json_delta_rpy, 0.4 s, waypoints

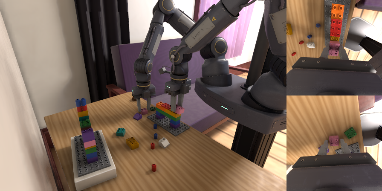R 479 -164 30, 0 0 -100, -100 -1 0, 41. L 387 4 107, 0 1 -100, -94 -33 0, 31. Base. Camera 721 558 455, -29 -86 -42, -95 32 -1

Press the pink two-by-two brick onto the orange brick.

{"right": {"position": {"x": 0.2, "y": -0.8, "z": -11.7}, "rotation": {"roll": 0.0, "pitch": 0.1, "yaw": 0.0}, "grip": 0.01}, "left": {"position": {"x": -0.4, "y": 0.6, "z": -12.5}, "rotation": {"roll": -0.1, "pitch": 0.0, "yaw": 0.1}, "grip": 0.00}, "base": {"forward": 0.0, "left": -0.1, "turn_left": 0.0}}
